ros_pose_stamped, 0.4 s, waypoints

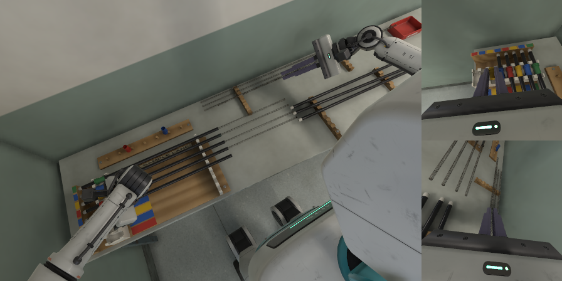R 549 -314 94, 43 66 -62, 86 -8 51, 6. L 420 455 94, 8 68 -73, 99 -11 0, 16. Base. Camera 201 147 775, 37 -13 -92, -50 -86 -8
right_pose: {position: {x: 0.5489, y: -0.3143, z: 0.0943}, orientation: {x: -0.593, y: -0.675, z: -0.434, w: 0.063}}
right_gripper: {position: 0.0056}
left_pose: {position: {x: 0.4201, y: 0.4550, z: 0.0938}, orientation: {x: -0.695, y: -0.619, z: -0.272, w: 0.245}}
left_gripper: {position: 0.0159}
base: {forward: 0.0000, left: 0.0000, turn_left: 0.000}

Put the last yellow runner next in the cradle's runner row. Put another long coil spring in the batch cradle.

right_pose: {position: {x: 0.4356, y: -0.3045, z: 0.0955}, orientation: {x: -0.681, y: -0.626, z: -0.301, w: 0.231}}
right_gripper: {position: 0.0000}
left_pose: {position: {x: 0.4202, y: 0.4547, z: 0.0940}, orientation: {x: -0.695, y: -0.619, z: -0.272, w: 0.244}}
left_gripper: {position: 0.0123}
